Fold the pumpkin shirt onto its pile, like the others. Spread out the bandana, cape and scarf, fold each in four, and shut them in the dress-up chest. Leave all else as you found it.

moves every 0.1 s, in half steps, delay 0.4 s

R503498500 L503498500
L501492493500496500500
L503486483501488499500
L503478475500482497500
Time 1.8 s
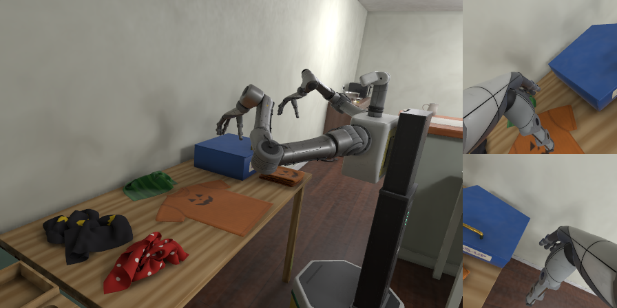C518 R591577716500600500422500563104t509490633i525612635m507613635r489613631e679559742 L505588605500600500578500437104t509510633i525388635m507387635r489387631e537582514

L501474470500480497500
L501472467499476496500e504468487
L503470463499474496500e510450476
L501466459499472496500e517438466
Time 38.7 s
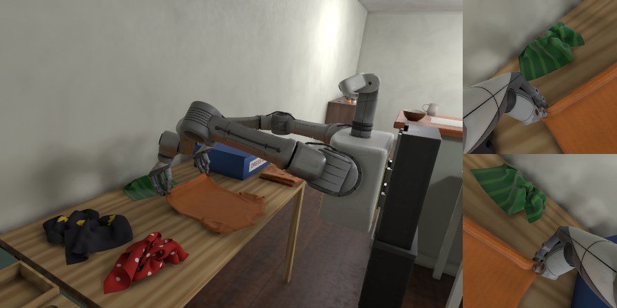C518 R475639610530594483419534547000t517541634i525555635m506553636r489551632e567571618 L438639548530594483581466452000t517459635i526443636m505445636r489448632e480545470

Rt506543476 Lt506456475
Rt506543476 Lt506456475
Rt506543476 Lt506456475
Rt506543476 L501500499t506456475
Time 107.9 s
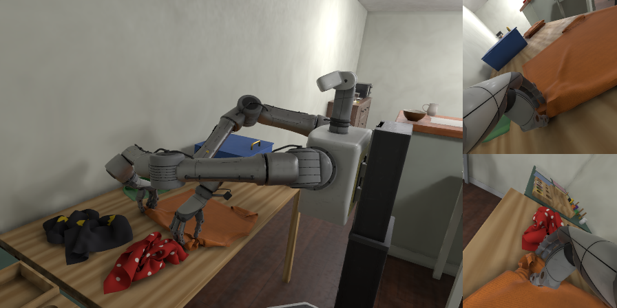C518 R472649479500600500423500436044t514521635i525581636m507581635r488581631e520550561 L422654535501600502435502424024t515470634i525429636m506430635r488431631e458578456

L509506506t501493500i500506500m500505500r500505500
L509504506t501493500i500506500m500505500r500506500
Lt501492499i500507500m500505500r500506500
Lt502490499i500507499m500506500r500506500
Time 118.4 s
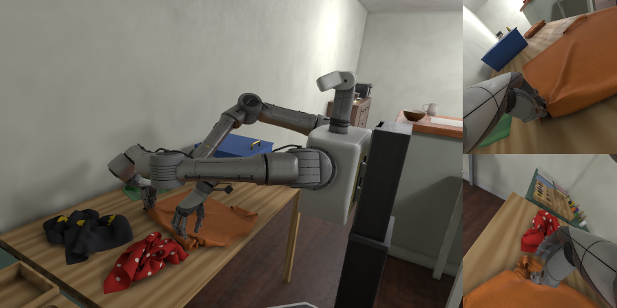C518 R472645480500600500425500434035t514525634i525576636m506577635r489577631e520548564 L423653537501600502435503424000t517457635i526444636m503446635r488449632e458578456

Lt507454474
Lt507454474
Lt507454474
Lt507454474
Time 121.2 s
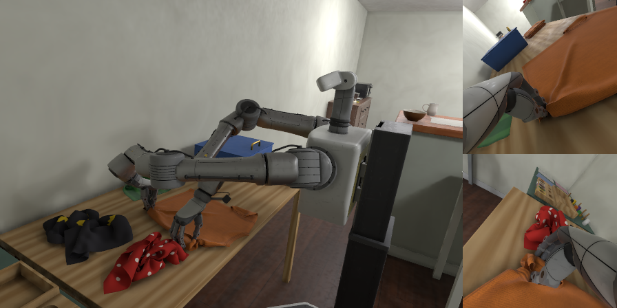C518 R471653479500600499425500434035t514525634i525576636m506577635r489577631e519554562 L423653537501600502435503424000t517457635i526444636m503446635r488449632e458578456

Lt507454474
Lt507454474
Lt507454474
Ri500499500 Lt507454474
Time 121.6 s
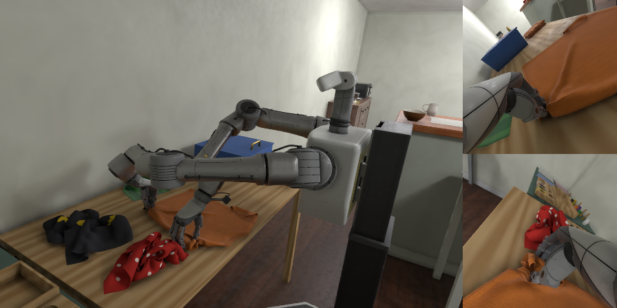C518 R471653479500600499425500434035t514525634i525576636m506577635r489577631e519554561 L423653537501600502435503424000t517457635i526444636m503446635r488449632e458578456

Rt501504500i500495500m500496500r500496500 Lt507454474
R501502501t501505500i500494500m500495500r500495500 Lt507454474
Rt501505500i500494500m500495500r500495500 Lt507454474
R504502501t501505500i500494500m500495500r500495500 Lt507454474
Ri500494500m500495500r500495500 Lt507454474
Rt501505500i500494500m500495500r500495500 Lt507454474
Rt501505500i500493500m500495500r500495500 Lt507454474
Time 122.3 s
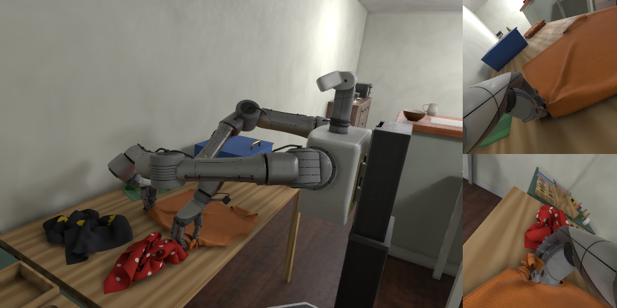C518 R471654479500600500425500434028t515528634i525571636m506573635r489573631e519555561 L423653537501600502435503424000t517457635i526444636m503446635r488449632e458578456

Rt501506500i500493500m500495500r500495500 Lt507454474
Rt501506500i500493500m500495500r500495500 Lt507454474
Rt501506500i500492499m500495500r500495500 Lt507454474
Rt501507499i500492498m500494499r500495500 Lt507454474
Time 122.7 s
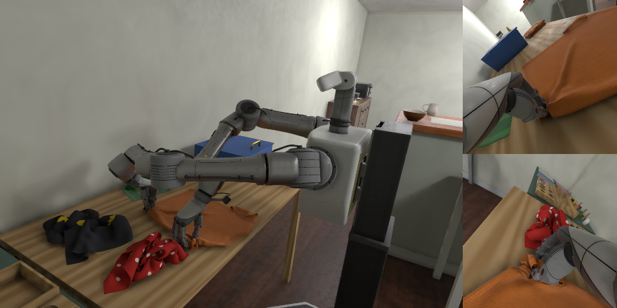C518 R471654479500600500425500434018t515531635i525564636m506567636r489567631e519555561 L423653537501600502435503424000t517457635i526444636m503446635r488449632e458578456

Rt501503499m500494499r500495500 Lt507454474
R503502500m500494500r500495500 Lt507454474
Ri499499500m500495500r500494500 Lt507454474
Rm500494500r500494500 Lt507454474
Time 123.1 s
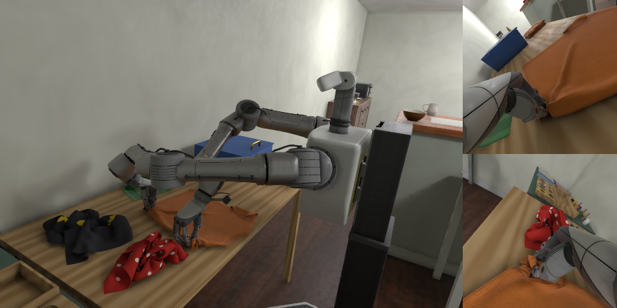C518 R471653479500600500425500434008t516535635i526556636m506561636r489561631e519555561 L423653537501600502435503424000t517457635i526444636m503446635r488449632e458578456

Rt501513497i498494498m500497498 Lt507454474
Rt503529489i496485493m500493495 Lt507454474
Rt506543480i493477489m499489493 Lt507454474
Rt506545477i492476488m499486493 Lt507454474
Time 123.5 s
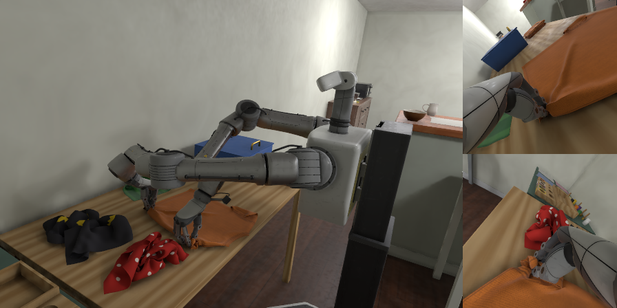C518 R471653479500600500425500434005t516534635i526555636m506556636r489554632e519555561 L423653537501600502435503424000t517457635i526444636m503446635r488449632e458578456

R503502500t506544477 Lt507454474
Rt506544477 Lt507454474
Rt506544477i492476487 Lt507454474
Rt506545477 Lt507454474
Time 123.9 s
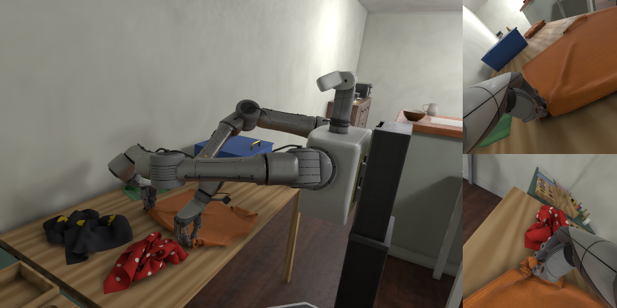C518 R471654479500600500425500434001t516537635i526553635m506555635r489551632e519554561 L423653537501600502435503424000t517457635i526444636m503446635r488449632e458578456

Rt506545477 Lt507454474
Rt506544476m503488493 Lt507454474
Rt506544476m503487493 Lt507454474
Rt506544477 Lt507454474
Rt506544476m498485492 Lt507454474
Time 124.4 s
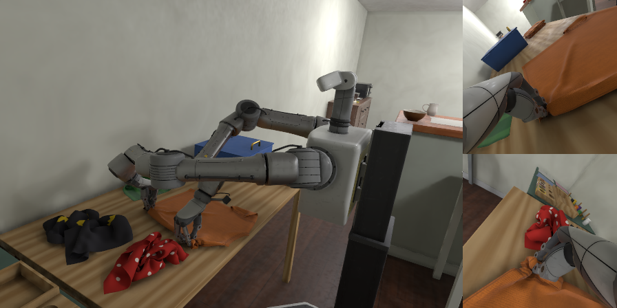C518 R471653479500600500425500434000t516538634i526554636m502553635r488550631e519555561 L423653537501600502435503424000t517457635i526444636m503446635r488449632e458578456

Rt506545476 Lt507454474
Rt506545476 Lt507454474
Rt506545476 Lt507454474
Rt506544476 Lt507454474
Rt506544476 Lt507454474
Rt506544476 Lt507454474
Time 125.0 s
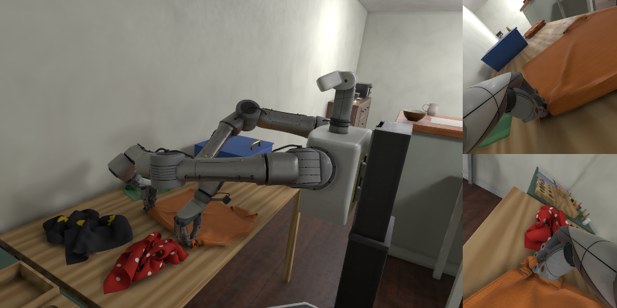C518 R471653479500600500425500434000t517539634i526554636m506554636r489551632e519554561 L423653537501600502435503424000t517457635i526444636m503446635r488449632e458578456

Rt506544476 Lt507454474
Rt506544476 Lt507454474
Rt506544476 Lt507454474
Rt506544476 Lt507454474
Rt506544476 Lt507454474
R503498500500498500500t506544476 Lt507454474
R503490500t506544476 L506498500499500501500t507454474
R504480501500496500500t506544476 L504494501t507454474
R504472501t506544476 L504492501499500501500t507454474
R506468500500494500500t506544476 L506488503499500501500t507454474
R507466499500494500500t506544476 L506488503497500503500t507454474
R508468503499494501500t506544476 L506488503496500504500t507454474
R513468507494494506500t506544476 L507486504494500503500t507454474
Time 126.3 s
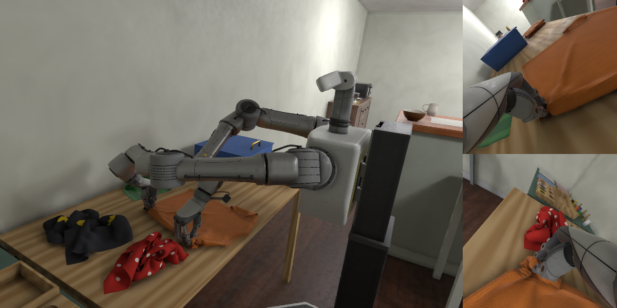C518 R471652479500600500426500432000t517539634i526554636m507554636r489551632e519554562 L423653537501600502435502424000t517457635i526444636m503446635r488449632e458578456

R517470514493494507500t506544476 L509486506493500504500t507454474
R523470523492496509500t506544477 L510488507493500507500t507454474
R526474525490496507500t506544477 L509490508493500507500t507454474
R528482525490494507500t506544477 L509490508493500507500t507454474
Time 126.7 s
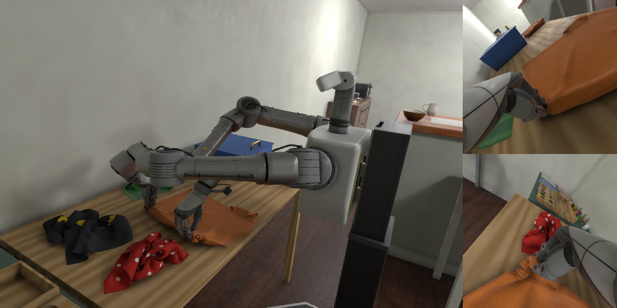C518 R472645479499600500429499430000t517539634i526554636m506554636r489551632e520551566 L423652537499600500435499424000t517457635i526444636m503446635r488449632e458576456

R528490528492496509500t506544476 L509492508493500507500t507454474
R528498528492496509500t506544476 L510496507493500507500t507454474
R530502527490496507500t506544476i491474486 L511496508493500507500t507454474
R530504530490498507500t506544476 L510496510492500506500t507454474
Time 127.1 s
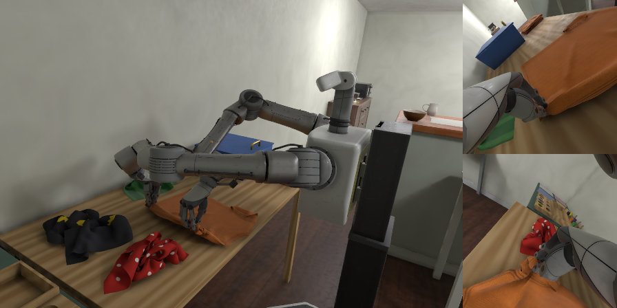C518 R475639483494600493432491427000t517539634i526554636m507554636r489551632e522544572 L425649538495600495435493424000t517457635i526444636m503446635r488449632e458573457

R528504531492498509500t506544476 L510496510492500506500t507454474
R530506530492496509500t506544476 L510496510493500507500t507454474
R527506527492496509500t506544476 L511496508493500507500t507454474
R526506525492498509500t506544476 L511498508493500507500t507454474
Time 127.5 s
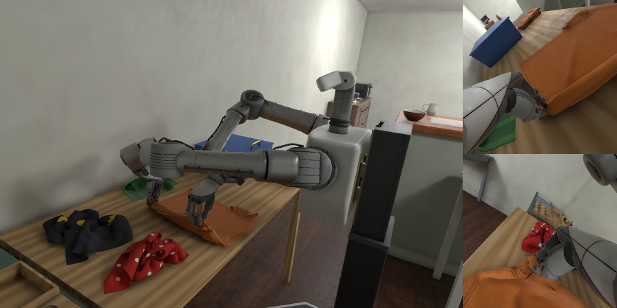C518 R480638488488598486435481426000t517539634i526554636m507554636r489551632e524547584 L426649539491599489436486424000t517457635i526444636m503446635r488449632e458571458

R524510527493500507500t506544476 L511500508493500507500t507454474e502490521
R524514527492500506500t506544476 L510500507494500506500t507454474
R524516524492500506500t506544476 L509500508494500506500t507454474
R524518524492500506500t506544476 L509502508493500507500t507454474
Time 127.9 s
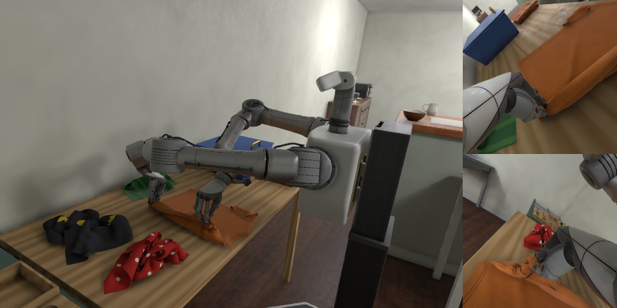C518 R485639494482596479438472427000t517539634i526554636m507554636r489551632e528559598 L427648541486598484437479425000t517457635i526444636m503446635r488449632e458569461

R523522523493500507500t506544476 L509502508493500507500t507454474
R520522520494500506500t506544476 L510502507493500504500t507454474
R516518515496500504500t506544476e527548527 L509502506496500504500t507454474
R514514511496500504500t506544476e526546523 L506500503497500503500t507454474
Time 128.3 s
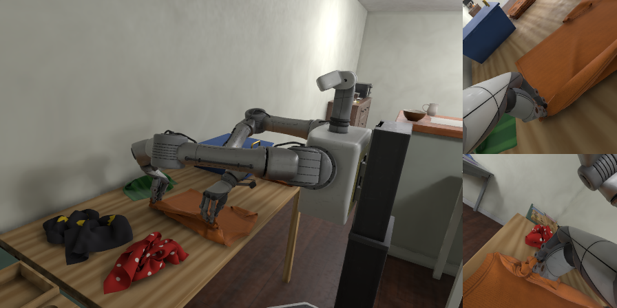C518 R489642499477594473440465428000t517539634i526554636m507555636r489551632e534570609 L428649543482596479438473426000t517457635i526444636m503446635r488449632e458566463

R510510507t506544476e518532515 L504500501t507454474
R504504504499500501500t506543476e509514506 L504498501499500501500t507454474
Rt506543476 Lt507454474
Rt506543476 Lt507454474
